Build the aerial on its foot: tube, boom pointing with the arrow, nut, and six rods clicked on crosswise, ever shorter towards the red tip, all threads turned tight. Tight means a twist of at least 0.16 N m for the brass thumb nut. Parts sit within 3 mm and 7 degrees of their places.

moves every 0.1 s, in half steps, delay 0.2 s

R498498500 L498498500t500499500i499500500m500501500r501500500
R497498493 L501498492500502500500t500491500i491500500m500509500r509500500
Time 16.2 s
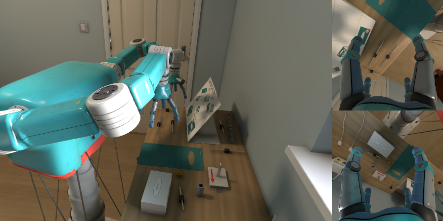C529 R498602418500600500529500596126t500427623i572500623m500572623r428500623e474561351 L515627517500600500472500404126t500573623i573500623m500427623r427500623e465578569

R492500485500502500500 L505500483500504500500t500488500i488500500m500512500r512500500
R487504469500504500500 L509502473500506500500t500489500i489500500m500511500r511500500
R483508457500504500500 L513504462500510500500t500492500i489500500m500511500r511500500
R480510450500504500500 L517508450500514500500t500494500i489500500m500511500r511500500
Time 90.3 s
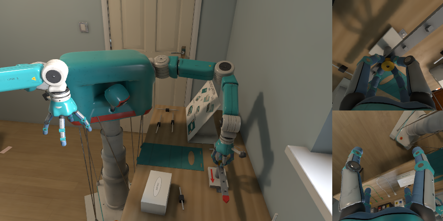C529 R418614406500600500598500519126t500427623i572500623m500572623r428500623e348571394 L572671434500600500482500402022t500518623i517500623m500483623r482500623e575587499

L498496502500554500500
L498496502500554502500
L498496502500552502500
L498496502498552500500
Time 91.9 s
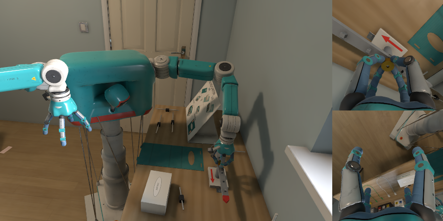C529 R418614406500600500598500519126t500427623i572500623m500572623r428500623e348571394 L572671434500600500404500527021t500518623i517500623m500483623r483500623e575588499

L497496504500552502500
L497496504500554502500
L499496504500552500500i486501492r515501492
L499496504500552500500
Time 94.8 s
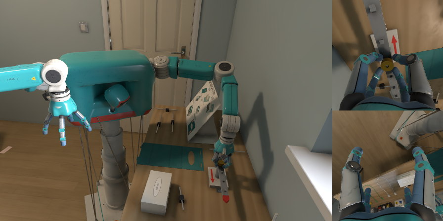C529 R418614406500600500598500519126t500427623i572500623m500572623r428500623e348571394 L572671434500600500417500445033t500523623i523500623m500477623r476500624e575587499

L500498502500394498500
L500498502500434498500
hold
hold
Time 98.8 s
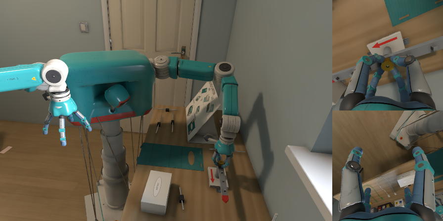C529 R418614406500600500598500519126t500427623i572500623m500572623r428500623e348571394 L572671434500600500474500597023t500518623i518500622m500482622r482500623e575589500

hold
hold
L498496502500494500500t500493497i490501496m500510496r511501496
L498496502500482500500t500498499i496500499m500504499r504500499
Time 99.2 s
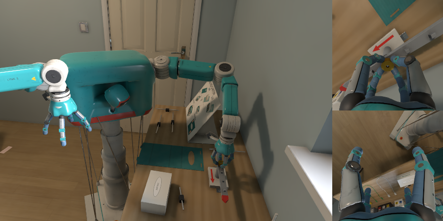C529 R418614406500600500598500519126t500427623i572500623m500572623r428500623e348571394 L572671434500600500497500600023t500518623i518500622m500482622r482500623e575589500

L498496502500448500500t500501500i501500500m500499500r499500500
L498496502500414500500t500502500i502500500m500498500r498500500e499494494
L500496502500400500500t500503500i503500500m500497500r497500500
L500496502500398500500i503500500
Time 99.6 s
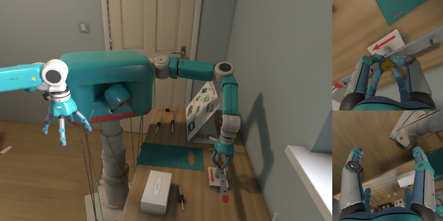C529 R418614406500600500598500519126t500427623i572500623m500572623r428500623e348571394 L572671434500600500478500598024t500519623i518500623m500481623r481500623e575589500

L502498502502398500500r499500499
L502498502502404498500
L500498502500440498500t500501500i501500500r499500500
Li501500500m500499500
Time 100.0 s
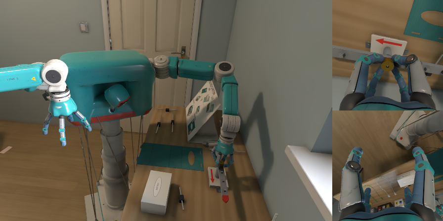C529 R418615406500600500598500519126t500427623i572500623m500572623r428500623e348571394 L572671434500600500417500555030t500521623i521500623m500479623r478500623e575588500

hold
Lt500501500i501500500m500499500r499500500
Lt500497500i497500500m500504500r504500500
Lt500496500r505500500
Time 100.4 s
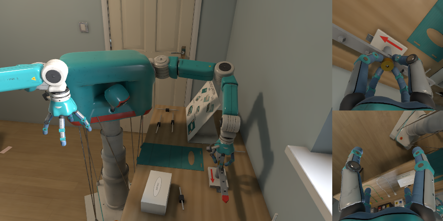C529 R418614406500600500598500519126t500427623i572500623m500572623r428500623e348571394 L572671434500600500405500532031t500522623i522500623m500478623r478500623e575588500

Li496500500m500504500
Lt500496500i496500500m500505500r505500500
L500496502500502500500t500496500i496500500m500499500r505500500
Lt500499500i499500500m500502499r502500499
L500498502500502500500t500495497i491500496m500510495r509500495
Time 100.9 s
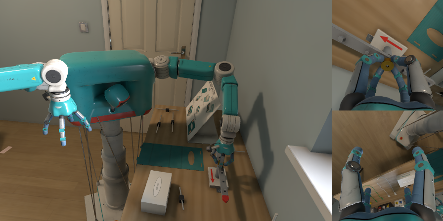C529 R418614406500600500598500519126t500427623i572500623m500572623r428500623e348571394 L572671434500600500405500532024t500519623i519500623m500481623r482500623e575588500

L500498500500510500500t500490495i484500492m500518492r516500491
L498498500500520500500t500487493i480500489m500521489r520500489
L498496502500524500500m500519490
L498496502500524500500i482500490
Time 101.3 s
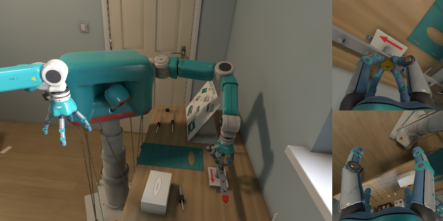C529 R418614406500600500598500519126t500427623i572500623m500572623r428500623e348571394 L572671434500600500407500536022t500517623i518500623m500482623r483500623e575588500

hold
L498496502498506500500
hold
hold
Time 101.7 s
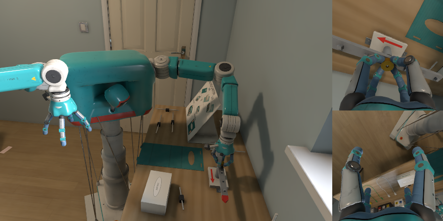C529 R418614406500600500598500519126t500427623i572500623m500572623r428500623e348571394 L572671434500600501413500549021t500517622i517500622m500483622r484500623e575588500

L498496502500508500500t500487493i480500489m500520489r520500489
L498496502500516500500m500521489
L498496502500514500500r521500488
hold
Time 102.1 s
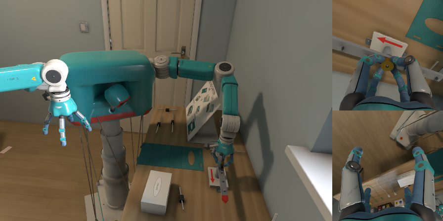C529 R418614406500600500598500519126t500427623i572500623m500572623r428500623e348571394 L572671434500600500414501551021t500517622i517500622m500483622r484500623e575588500

hold
L498496502500508502500t500486493i479500488m500522488
L498496502500516502500t500486492i478500487m500523487r522500487
L498496502500514500500
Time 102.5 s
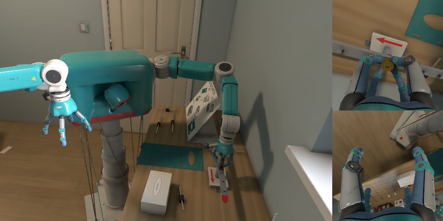C529 R418614406500600500598500519126t500427623i572500623m500572623r428500623e348571394 L572671434501600500417501556021t500517622i517500622m500483623r484500623e575588500

Lr523500487
hold
hold
L498496500500510500500t500484491i476500485m500525485r524500485
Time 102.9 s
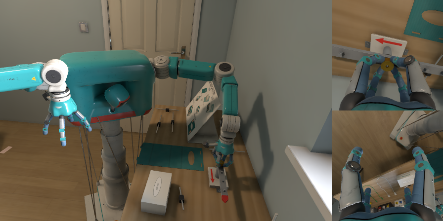C529 R418615406500600500598500519126t500427623i572500623m500572623r428500623e348571394 L572671434500600500422500562020t500516622i517500622m500483622r484500622e575589500

L498496500500516500500i475500485r525500485
L498494502500512500500
hold
hold
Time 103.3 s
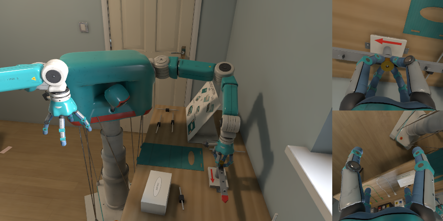C529 R418614406500600500598500519126t500427623i572500623m500572623r428500623e348571394 L572671434500600500426500567020t500516622i517500622m500483622r484500622e575589500

L498496502500510500500
L498496502500518500500
hold
L498496502500506502500
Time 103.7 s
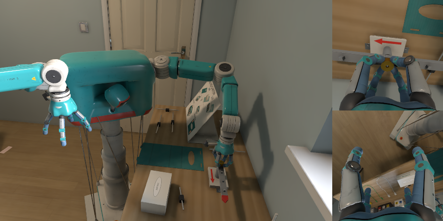C529 R418614406500600500598500519126t500427623i572500623m500572623r428500623e348571394 L572671434500600500430500571020t500516622i517500622m500483622r484500622e575589500

hold
hold
L498494502500510500500e500492500
L498494502500518500500
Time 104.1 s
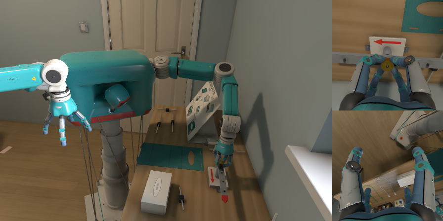C529 R418614406500600500598500519126t500427623i572500623m500572623r428500623e348571394 L572671434500600500432500574020t500516622i517500622m500483622r484500622e575589500

hold
hold
hold
L498496502500488500500
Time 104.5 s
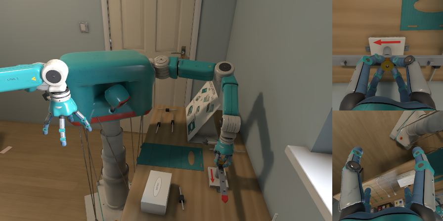C529 R418614406500600500598500519126t500427623i572500623m500572623r428500623e348571394 L572671434500600500438500578020t500516622i517500622m500483622r484500622e575588500

L498496502500470500500
L498494502500450500500
L498496502500430500500
L498496502500408498500
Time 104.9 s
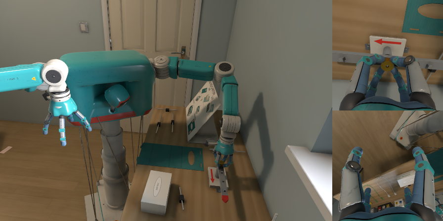C529 R418614406500600500598500519126t500427623i572500623m500572623r428500623e348571394 L572671434500600500426500568020t500516622i517500622m500483622r484500623e575588500

L498494502500392498500
L500494502500384500500e500492498
L500496502498382500500
L500494502500384498500
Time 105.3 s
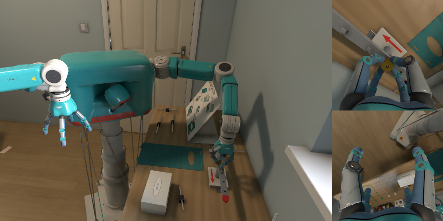C529 R418614406500600500598500519126t500427623i572500623m500572623r428500623e348571394 L572671434500600501400500503020t500516622i517500622m500483622r484500623e575588500

L500494502500384498500
L500496502500384500500
L500494502500384500500
L500494502500384498500e499492496
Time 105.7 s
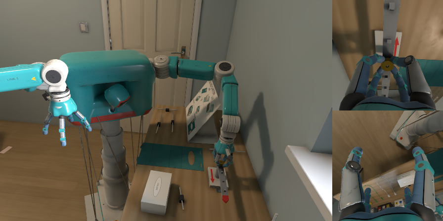C529 R418615406500600500598500519126t500427623i572500623m500572623r428500623e348571394 L572671434500600500434500424020t500516622i517500622m500483622r484500622e575587499

L500496502500384498500
L500496502500384498500
L500494502500384500500
L500494502500382500500
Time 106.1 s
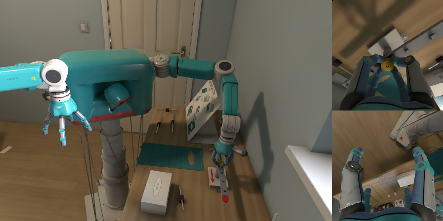C529 R418614406500600500598500519126t500427623i572500623m500572623r428500623e348570394 L572671434500600500516500401020t500516622i517500622m500483622r484500623e575586499

Re500500502 L499494504500382498500e498490498
L499494504500384498500
L499494504500384500500
L499494504500384500500
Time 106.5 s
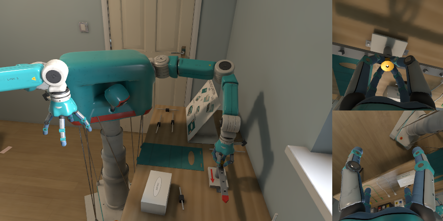C529 R418615406500600500598500519126t500427623i572500623m500572623r428500623e348571394 L572671434500600500587500450020t500517622i517500622m500483622r484500623e575586499

L499494504502384500500
L498494502502384500500
L497494504500382498500e498490498
L497494504500382498500
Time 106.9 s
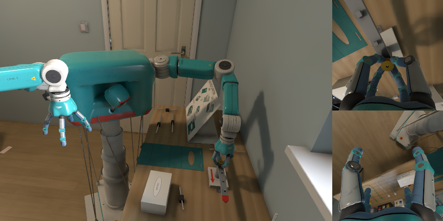C529 R418614406500600500598500519126t500427623i572500623m500572623r428500623e348571394 L572671434499600500594501535020t500516622i517500622m500483622r484500623e575585499

L498494502500392500500
L498494502500434500500
L498494502500476500500
hold
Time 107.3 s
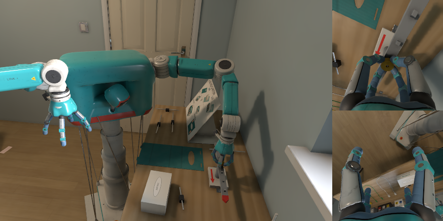C529 R418615406500600500598500519126t500427623i572500623m500572623r428500623e348570394 L572671434500600500540500592020t500516622i517500622m500483622r484500623e574584498

hold
L498494502500508500500t500488493i481499489m500520489r520499489
L498494502500518500500t500496498i493500497m500507497r507500497
L498496502500548500500t500501500i501500500m500499500r499500500
